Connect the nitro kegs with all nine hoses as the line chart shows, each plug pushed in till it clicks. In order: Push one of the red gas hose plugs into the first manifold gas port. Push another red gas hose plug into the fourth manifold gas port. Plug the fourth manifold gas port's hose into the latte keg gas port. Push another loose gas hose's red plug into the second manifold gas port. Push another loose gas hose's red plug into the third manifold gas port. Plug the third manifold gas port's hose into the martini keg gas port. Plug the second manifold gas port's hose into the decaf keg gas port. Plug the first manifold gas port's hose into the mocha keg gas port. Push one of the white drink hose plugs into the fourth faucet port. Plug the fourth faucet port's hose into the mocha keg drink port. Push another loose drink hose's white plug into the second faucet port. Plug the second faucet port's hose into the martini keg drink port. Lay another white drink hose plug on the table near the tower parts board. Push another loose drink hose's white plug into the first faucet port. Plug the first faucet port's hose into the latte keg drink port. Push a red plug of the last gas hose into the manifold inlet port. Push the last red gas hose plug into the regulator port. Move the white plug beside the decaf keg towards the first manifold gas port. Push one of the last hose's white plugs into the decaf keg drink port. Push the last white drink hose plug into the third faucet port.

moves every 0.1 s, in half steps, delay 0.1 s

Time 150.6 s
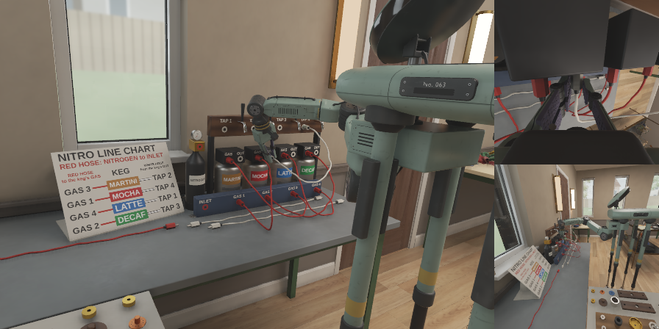C514 R527578590530589534578456545019e593526538

hold
hold
R500500500500500500510
R499498498
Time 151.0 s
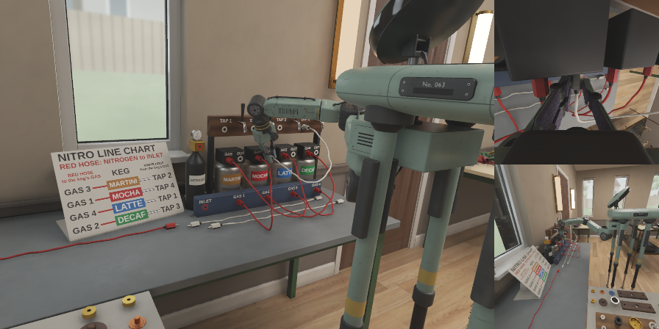C514 R527578590530589534578456545019e593526538

R495486494
R494474482498500501500
R507464455493502510500e531480485
R521462430488500521500e568482477
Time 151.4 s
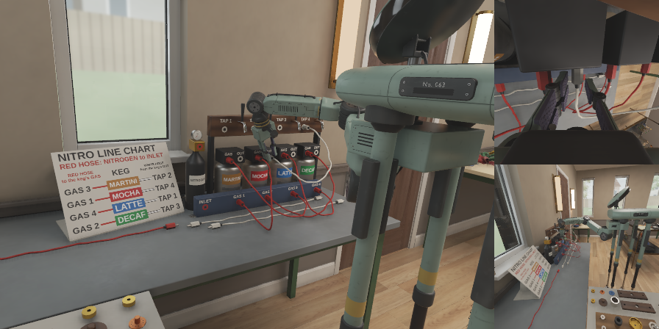C514 R526575587529590533578457546029e593525538

R523470411481490529500e592496477
R511482400478480531500e590514481
R474492407482464523500e549522496
R436496420487448512500e500524513
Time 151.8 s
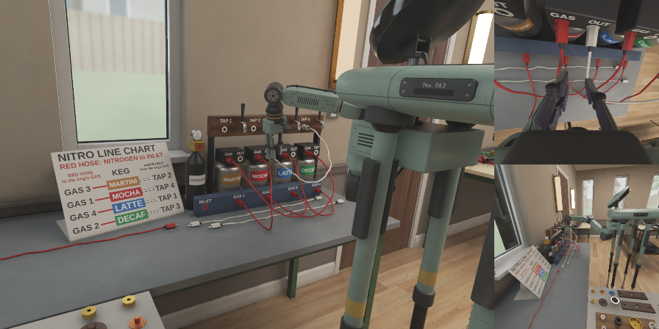C514 R529569568507597524579480558029e609524533

R414498434490440507500e464520522
R410502439491440504500e451520524
R412500441492440503500e442518523
R409502441492438503500e435520523
